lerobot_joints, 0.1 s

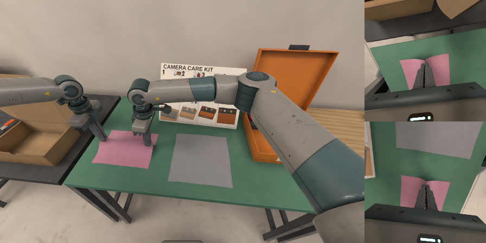R joints 88 0 -94 90 -92 82 7, 537 153 50, 1 8 -100, -99 12 0, 3. L joints 107 58 -119 108 -82 70 -52, 562 359 51, -1 -8 -100, 99 -12 0, 3. Torso joints 633. Base. Head 0 44. Camera 138 3 562, 72 0 -69, 0 -100 0
{"right_j1.pos": 88.2, "right_j2.pos": -0.2, "right_j3.pos": -93.5, "right_j4.pos": 89.7, "right_j5.pos": -92.4, "right_j6.pos": 82.0, "right_j7.pos": 6.8, "right_grip.pos": 2, "left_j1.pos": 106.8, "left_j2.pos": 58.4, "left_j3.pos": -119.0, "left_j4.pos": 107.5, "left_j5.pos": -82.2, "left_j6.pos": 70.4, "left_j7.pos": -51.6, "left_grip.pos": 2, "t1.pos": 632.6, "forward.pos": 0.0, "left.pos": 0.0, "turn_left.pos": 0.0, "pan.pos": 0.0, "tilt.pos": 43.6}

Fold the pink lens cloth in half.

{"right_j1.pos": 91.4, "right_j2.pos": -0.2, "right_j3.pos": -90.9, "right_j4.pos": 86.9, "right_j5.pos": -89.0, "right_j6.pos": 84.7, "right_j7.pos": 3.8, "right_grip.pos": 5, "left_j1.pos": 110.4, "left_j2.pos": 56.7, "left_j3.pos": -117.7, "left_j4.pos": 104.4, "left_j5.pos": -77.9, "left_j6.pos": 74.4, "left_j7.pos": -53.6, "left_grip.pos": 4, "t1.pos": 631.8, "forward.pos": 0.3, "left.pos": 0.1, "turn_left.pos": 0.0, "pan.pos": -0.2, "tilt.pos": 43.4}
